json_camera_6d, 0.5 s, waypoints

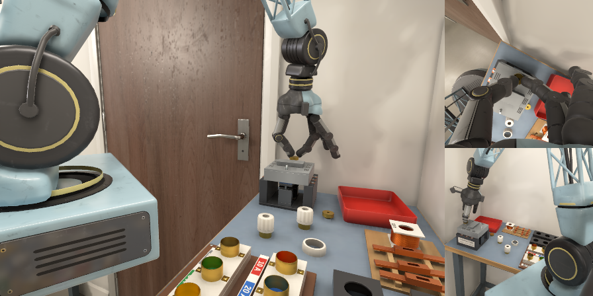R 211 6 711, 3 92 38, 100 -2 -4, 3, tips 0 -12 175, 30 104 171, 0 14 177, -30 105 172. Camera 264, 0 -99 -17
{"arm": {"position": [0.211, 0.006, 0.711], "rotation": [0.027, -0.386, 0.922, 0.999, -0.021, -0.039], "gripper": 0.003, "thumb": [0.000, -0.012, 0.175], "index": [0.030, 0.104, 0.171], "middle": [0.000, 0.014, 0.177], "ring": [-0.030, 0.105, 0.172]}}

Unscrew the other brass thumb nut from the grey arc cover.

{"arm": {"position": [0.211, 0.008, 0.713], "rotation": [-0.032, -0.402, 0.915, 0.999, -0.031, 0.021], "gripper": 0.029, "thumb": [0.000, -0.030, 0.176], "index": [0.030, 0.124, 0.157], "middle": [0.000, 0.022, 0.178], "ring": [-0.030, 0.124, 0.158]}}
